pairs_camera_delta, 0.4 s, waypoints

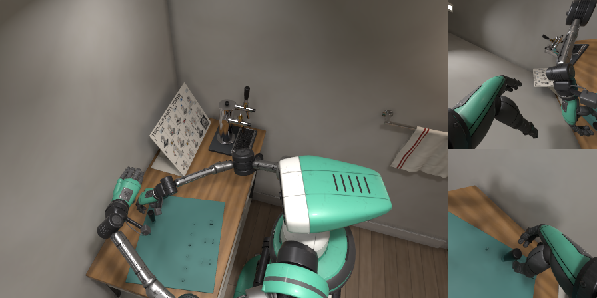R -323 268 1328, -2 65 76, -99 -12 8, 40, tips 15 19 125, 24 74 125, 6 74 125, -10 40 66, -22 39 60. L -323 139 1084, -26 3 97, -40 91 -13, 96, tips 15 12 123, 21 -106 124, 4 -106 125, -13 -107 122, -28 -104 102. Base. Camera 2084, 2 -65 -76

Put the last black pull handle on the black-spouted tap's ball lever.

R: position x=-2 y=+13 z=+15 rotation rx=+0.0 ry=-0.1 rz=+0.1 grip=+1 thumb thumb_x=+0 thumb_y=+0 thumb_z=+0 index index_x=+0 index_y=+1 index_z=+0 middle middle_x=+0 middle_y=+0 middle_z=+1 ring ring_x=+0 ring_y=+0 ring_z=+0 little little_x=+1 little_y=+0 little_z=+0 | L: position x=+0 y=+0 z=+0 rotation rx=+0.3 ry=+0.1 rz=-0.2 | base forward=+0 left=+0 turn_left=+0.0
